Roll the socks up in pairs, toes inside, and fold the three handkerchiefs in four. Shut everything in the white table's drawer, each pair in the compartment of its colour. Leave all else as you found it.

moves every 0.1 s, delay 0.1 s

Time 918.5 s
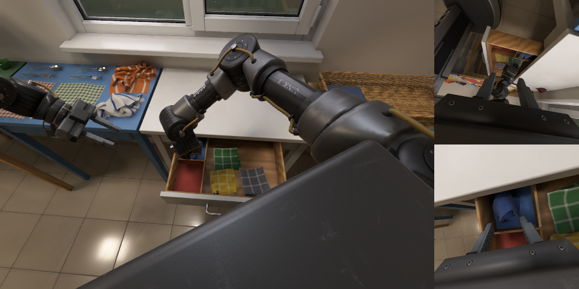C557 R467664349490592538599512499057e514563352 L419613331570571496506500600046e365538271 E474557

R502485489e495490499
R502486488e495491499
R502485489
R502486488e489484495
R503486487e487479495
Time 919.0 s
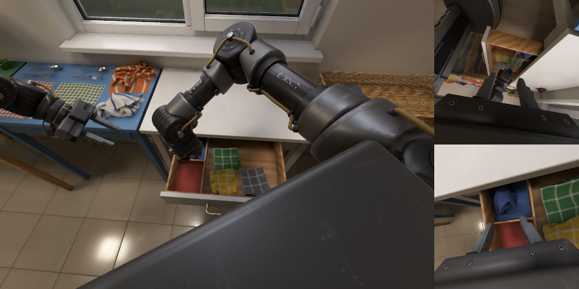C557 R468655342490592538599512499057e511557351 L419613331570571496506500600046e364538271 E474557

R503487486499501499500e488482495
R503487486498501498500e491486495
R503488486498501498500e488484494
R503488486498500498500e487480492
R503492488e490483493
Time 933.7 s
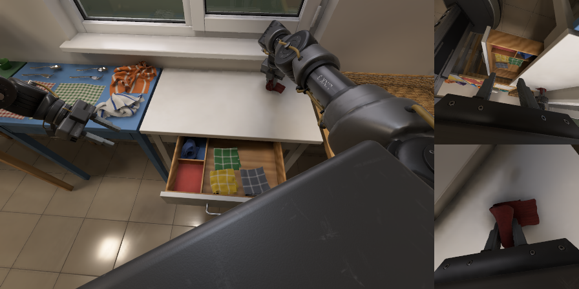C557 R566647437514597519581500441022e552565360 L419613331570571496506500600046e365538271 E474557

R500500500500500500497
hold
R500500500500500500497
hold
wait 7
R500499500501500501500
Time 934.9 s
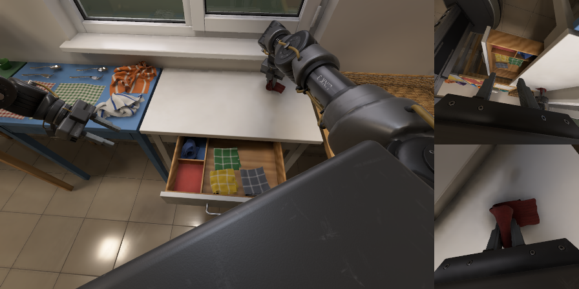C557 R566647437514597519581500441017e552565360 L419613331570571496506500600046e365538271 E474557

R500491498
R501481496500500500500
R499470493499499500497
R497463490
R496460488500499500500
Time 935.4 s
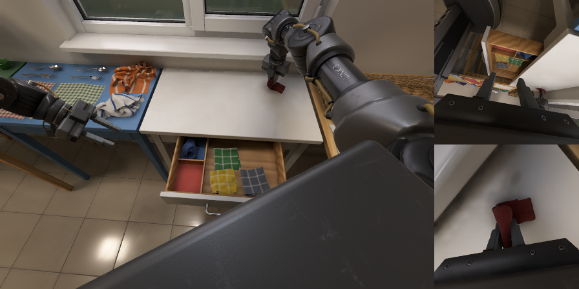C557 R566642436514597520581500441017e560556361 L419613331570571496506500600046e364538271 E474557

R494461487500498500500
R492465483500498500500
R489470479499498500500
R484480473499495500500e522479493
R478489469499493501500e521482492
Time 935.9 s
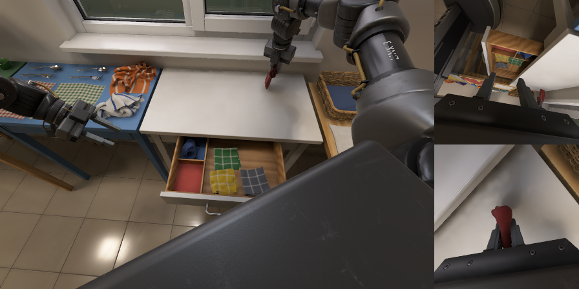C557 R562620427513597521583501444016e576540359 L419613331571571496506500600046e364538271 E474557

R476495468499493501500e515487494
R474497468498494501500e507488496
R473498469498495500500e501490498
R472498470499495500500e499493499
R472499470499495501500e498496500
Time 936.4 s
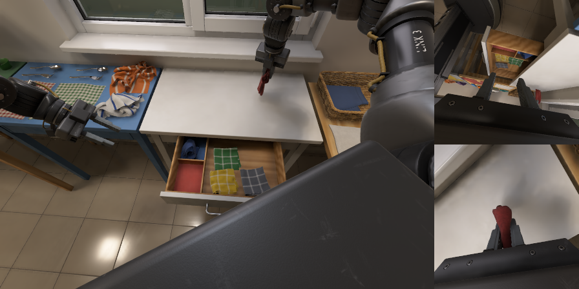C557 R551616413510597521589501454016e583532356 L419613331570571496506500600046e364538271 E474557

R472499469498494501500e494491500
R472499470498494500500e491487500
R472499470499495500500e489490501
R471499470499495500500e488494502
R472499470499495500500e486496503
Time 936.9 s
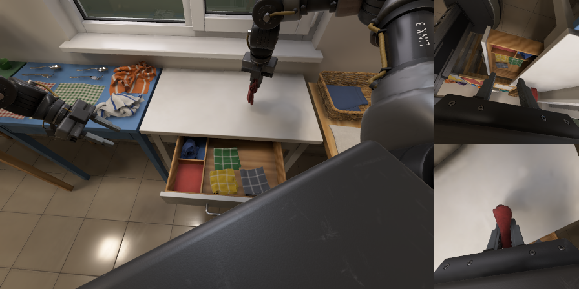C557 R535615395508597521593500464016e580527356 L419613331570571496506500600046e364538271 E474557

R473499470499495501500e484493502
R473500470499495501500e481488501
R474500469499495500500e479488501
R474500469499495500500e478493502
R474502469498495500500e478497503
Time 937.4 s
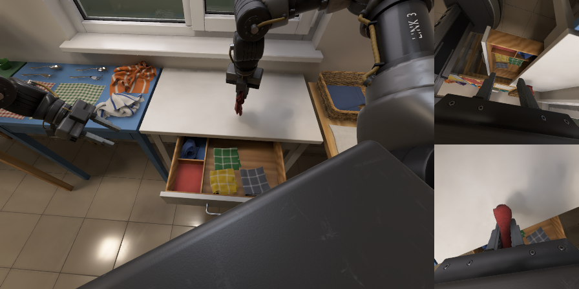C557 R521615381506598521596501472016e570522357 L419613331570571496506500600046e364538271 E474557

R474503469498495500500e476499503
R474504468499495500500e473499502
R475505469499495500500e472499501
R475506469499495501500
R475506469499496501500
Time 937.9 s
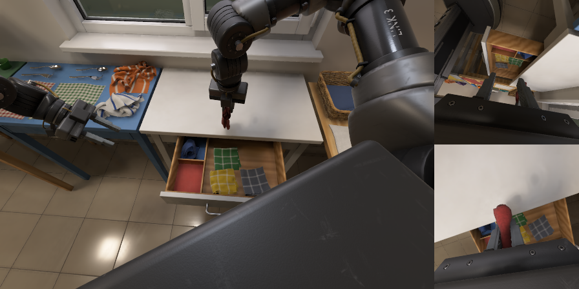C557 R506617362504598520598500481016e556521358 L419613331570571496506500600046e364538271 E474557

R475507468499496500500
R476509468499495500500
R477510469499495500500
R478512468499495500500
R480515469499496500500e465508495
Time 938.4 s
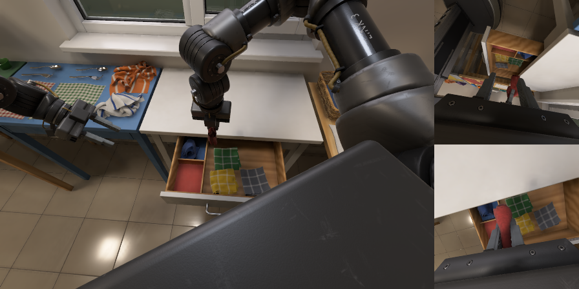C557 R493621346502598519599500489016e539524357 L419613331570571496506500600046e365538271 E474557

R482518469499497501500
R485523472
R487527475
R489531478
R491531480
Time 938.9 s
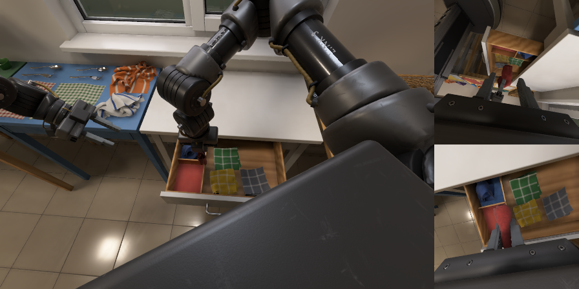C557 R485631332501598518600501493016e520533354 L419613331570571496506500600046e365538271 E474557

R493525484
R496517489
R499509495
hold
hold
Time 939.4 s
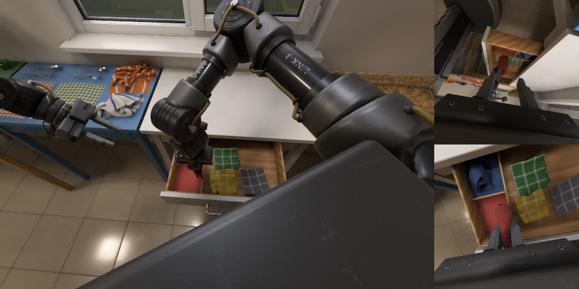C557 R481644323501598518600501493016e511544352 L419613331570571496506500600046e365538271 E474557

hold
hold
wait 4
R499501499500500499500
R497502499
R496503499500500499500
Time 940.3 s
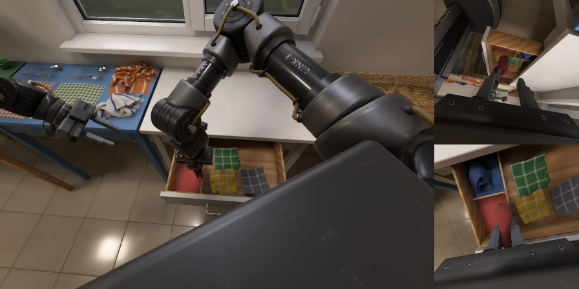C557 R481644323501598517600501493016e511544351 L419613331570571496506500600046e365538271 E474557

R496504499500500499500
R497504498500500499500
R497504498500500499500
R497505499500500498500
R497505499
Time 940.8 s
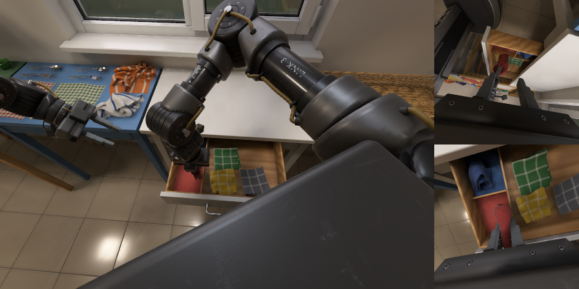C557 R479646322503598517600499493016e508546350 L419613331570571496506500600046e365538271 E474557

R497504499500500499500
R497504499500500499500
R498505499
R498505499
R498505500500500499500
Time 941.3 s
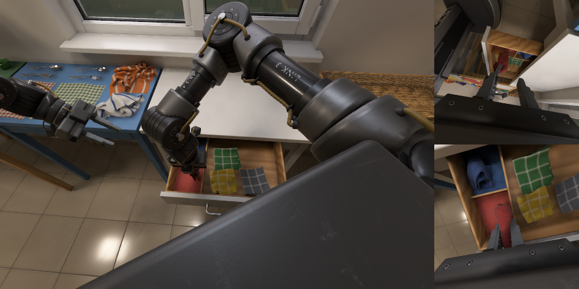C557 R477649322505598517600496493016e506548349 L419613331570571496506500600046e365538271 E474557

R498505500
R498505500
R498505499
R498505499
R498506500
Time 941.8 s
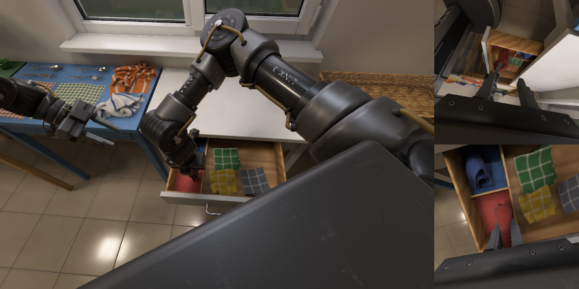C557 R476652322506598517600495493016e505550348 L419613331570571496506500600046e365538271 E474557

R498506500e497502498
R498505500
R499504500
R498505500500500501500
R497505500500500502500
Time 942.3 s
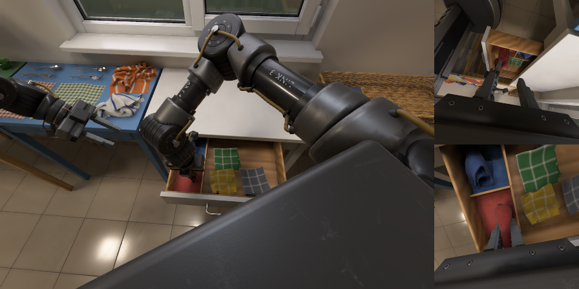C557 R475655322506598517600495493016e503552347 L419613331570571496506500600046e365538271 E474557

R496505500500499502500
R496504500500499502500
R496504500500500503500
R496504501500500503500
R496504501500499502500
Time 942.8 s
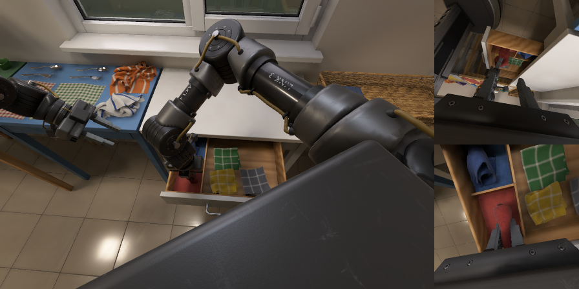C557 R473657322502598517600499493016e504555347 L419613331570571496506500600046e365538271 E474557

R496504500500499502500
R496505499501499503500
R496505500501499503500
R495504500500500503500
R495504501500500503500
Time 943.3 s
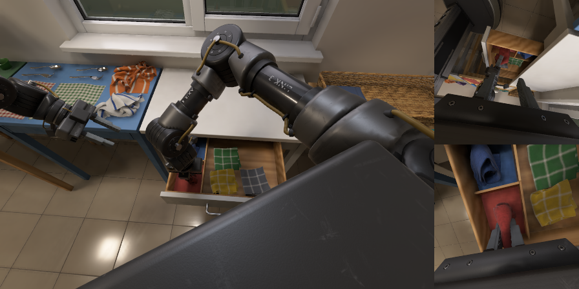C557 R471660322498598518600503494016e505557347 L419613331570571496506500600046e365538271 E474557

R496504500500499503500
R497504500500499503500
R496504500500499504500
R496505500500499504500
R496505500501499504500
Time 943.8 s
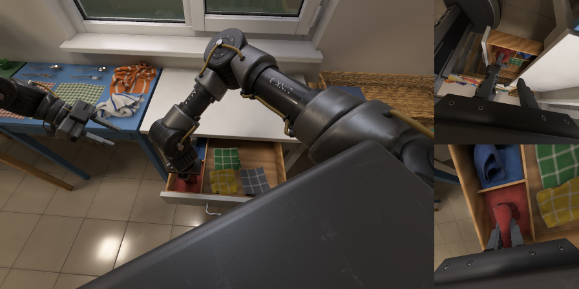C557 R469662322493598518600508495016e507559348 L419613331570571496506500600046e365538271 E474557

R496504500501499504500
R496504500500499504500
R496505500500499503500
R496505500500500504500
R496504500500500504500
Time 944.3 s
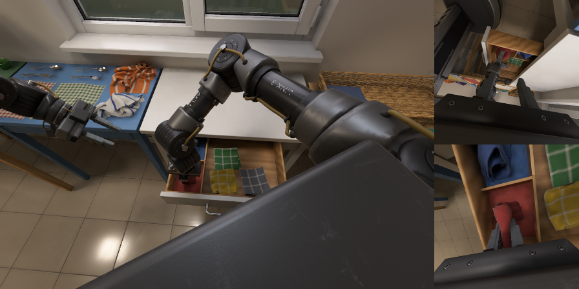C557 R466665322485597518599516497016e509562349 L419613331570571496506500600046e365538271 E474557

R496504501500499504500
R496505500500499504500
R496505500501499504500
R496504500501499504500
R495504500500499505500
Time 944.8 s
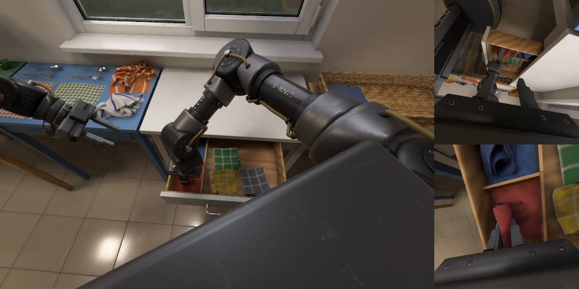C557 R464667322479596518598522497016e511566350 L419613331570571496506500600046e365538271 E474557

R496505500500499505500
R496505501500499504500
R496504500500499504500
R496504500500499505500
R497505500500499505500
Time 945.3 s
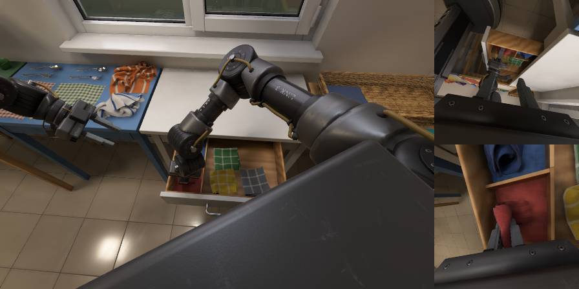C557 R461670323471594518595530499016e515569351 L419613331570571496506500600046e364538271 E474557

R497505500501500505500
R497504500501500505500
R497504500500499505500
R498505500500499504500
R498505500500499504500
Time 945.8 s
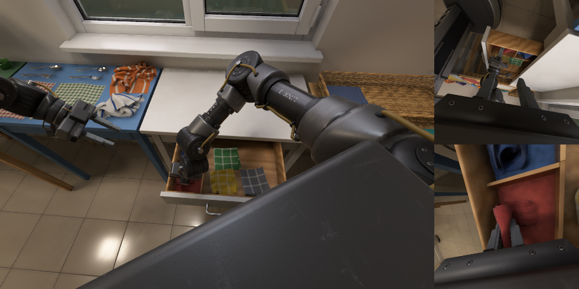C557 R460672323463591519593538500016e520574352 L419613331570571496506500600046e365538271 E474557

R498505500500499505500e513511501
R498505500500499505500e516514501
R498505500501499505500e516515500
Re512511500
R500501500
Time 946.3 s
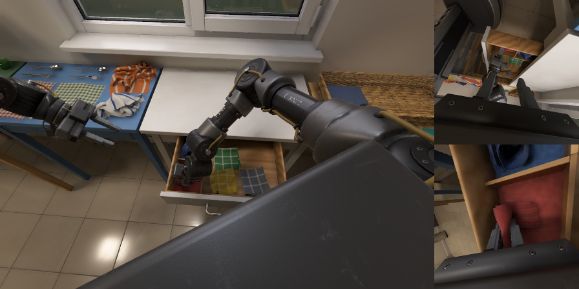C557 R459675323455588519589545502016e527579352 L419613331570571496506500600046e364538271 E474557

R500500500500500501500
hold
hold
hold
hold
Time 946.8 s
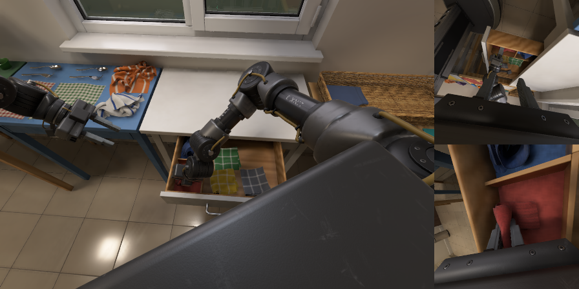C557 R459675323454587519589546502016e529581352 L419613331570571496506500600046e364538271 E474557

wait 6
R501499500500500500507
R503498500500500500515
R504497500
R504498499500500500506
R504498500
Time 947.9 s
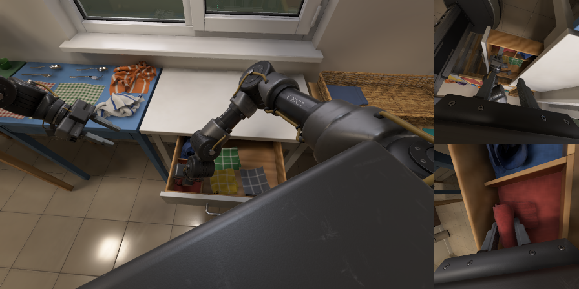C557 R459675323454587519589546502031e529580353 L419613331570571496506500600046e365538271 E474557

R504498500499500500507
R504497500
R504497500500500500507
R503498500
R503498499500500500506
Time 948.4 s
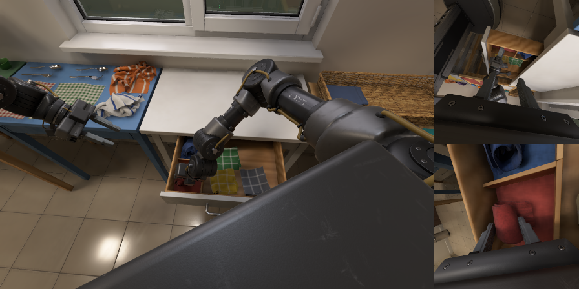C557 R462673323454587518589546502051e531580354 L419613331570571496506500600046e364538271 E474557

R503498499
R503498500
hold
R501499500
R503496499
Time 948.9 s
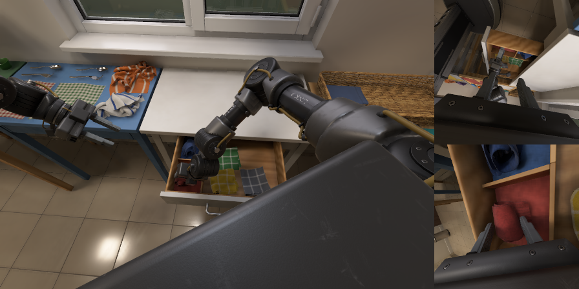C557 R463673323454587518589546502057e532579354 L419613331570571496506500600046e364538271 E474557

R505492499
R506488499
R507485498
R508484497
R509484497
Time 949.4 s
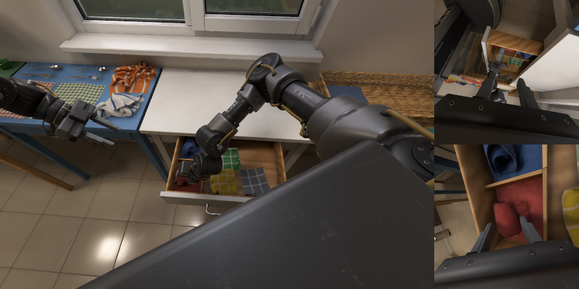C557 R466668322454587518589546502057e534576355 L419613331570571496506500600046e364538271 E474557

R509484498500500498500e495483503
R509484498e491480502
R509485497500500497500e490481502
R509485497500500497500e490482501
R509484498500501497500
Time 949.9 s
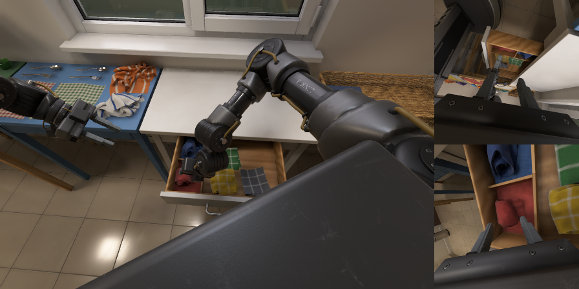C557 R470660321456588518589545502057e532568357 L419613331570571496506500600046e365538271 E474557

R509485498500501497500
R507484497499501496500
R506484496499501495500
R506484496498503493500
R506485495497504491500
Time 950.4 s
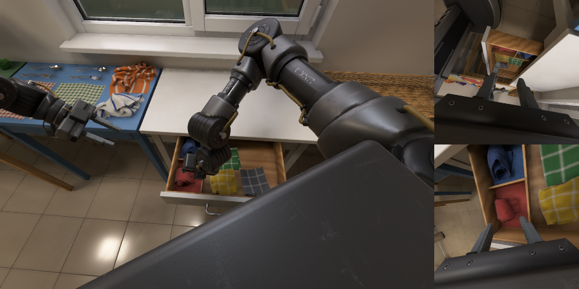C557 R474652319461590518592539500057e525557357 L419613331570571496506500600046e364538271 E474557

R505487495497503491500
R503491496498502494500
R502496498499501497500
R501499500
hold
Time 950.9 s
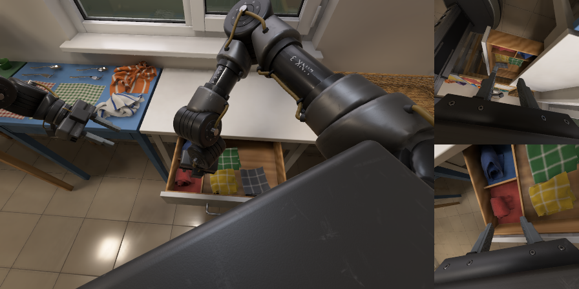C557 R477645317474595516596527494057e517546354 L419613331571571496506500600046e365538271 E474557

hold
R504495504500501499503 L504503492500497500497
R509490509499502499505 L510507484500494501500
R513486513498503498500 L514510477500491501500
R517484515498504498500 L518512473500489501489
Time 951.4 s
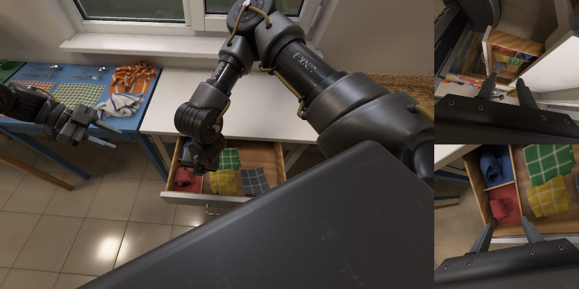C557 R479643319475596515596526493062e520544355 L421615328570571499502500600043e361540267 E474557

R520484517498505498500e526479506 L519513472500488501500
R521483518498505497505 L520514472500488501494
R522483518497504497500 L521514473499488501500
R524484519497504497503 L522515474499488501494e492514485
R527485520497505497500 L523516476500487502500e495512489
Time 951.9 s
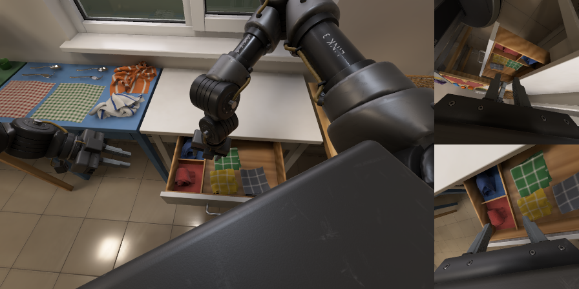C557 R489635328481597513596521484067e536534359 L431622314567573513480500598026e353549254 E474557

R529485520498505497500 L524517477500487502496
R529486520498507497500 L525516479500488501500
R530488521498508498504 L526516480500490500497
R531489521498508498500 L527516481499491500500
R533489521498508498500 L528516482499492501497
